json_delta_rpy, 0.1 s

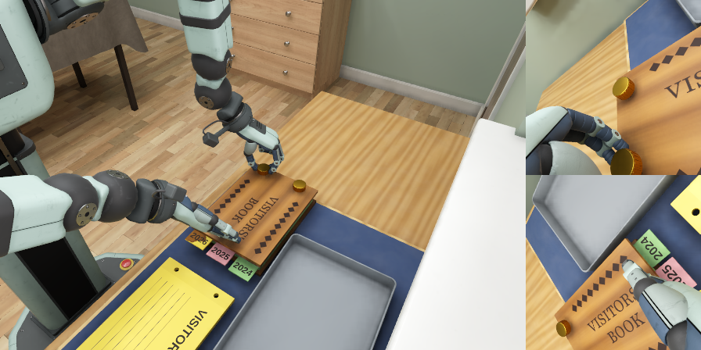R 435 179 145, 19 98 -3, 33 -9 -94, 25, tips 47 87 62, 22 121 81, 4 129 86, -15 121 82. L 395 341 69, -1 -1 -100, -86 -52 1, 20, tips 12 -24 103, 20 -58 105, 5 -57 105, -9 -34 51. Base. Camera 717 -154 595, -40 61 -68, 84 55 1

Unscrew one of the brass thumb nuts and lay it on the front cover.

{"right": {"grip": 0.35}, "left": {"position": {"x": 0.4, "y": -0.4, "z": 0.2}, "rotation": {"roll": 0.1, "pitch": 0.2, "yaw": 7.6}, "grip": 0.06}}
